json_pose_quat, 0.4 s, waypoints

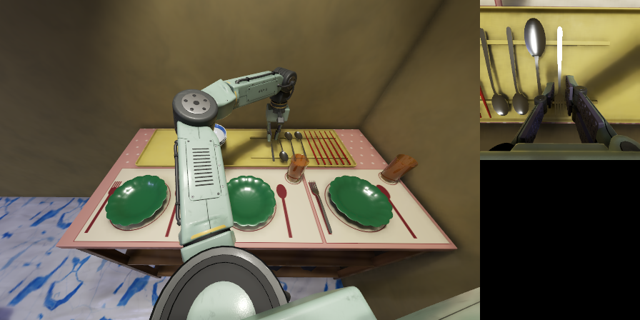R 760 -305 71, 0 0 -100, 24 97 0, 20. Base. Head -14 47. Camera 233 -19 533, 66 -17 -73, -24 -97 0
{"arm": {"position": [0.760, -0.305, 0.071], "rotation": [0.002, -0.123, -0.992, 0.000], "gripper": 0.020}, "base": [0.000, 0.000, 0.000], "head": [-0.245, 0.821]}

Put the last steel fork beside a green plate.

{"arm": {"position": [0.757, -0.305, 0.029], "rotation": [0.001, -0.124, -0.992, 0.000]}, "head": [-0.246, 0.821]}
